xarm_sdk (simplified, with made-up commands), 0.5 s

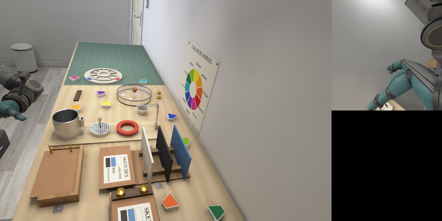R 307 -44 1024, 53 -84 7, -85 -53 1, 81, tips 13 -10 103, 18 89 104, 3 90 105. Base. Camera 590 -469 1350, 23 81 -54, 97 -19 13
arm.set_servo_cartesian([306.6, -43.5, 1024.0, 4.5, -86.0, 117.7])
arm.set_gripper_position(850)
arm.move_thumb(12.6, -10.3, 103.3)
arm.move_index(17.8, 89.0, 104.3)
arm.move_middle(3.4, 89.6, 105.3)
base.move(0.0, 0.0, 0.0)

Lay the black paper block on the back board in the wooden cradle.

arm.set_servo_cartesian([385.3, -1.4, 1015.9, -60.1, -46.1, 191.9])
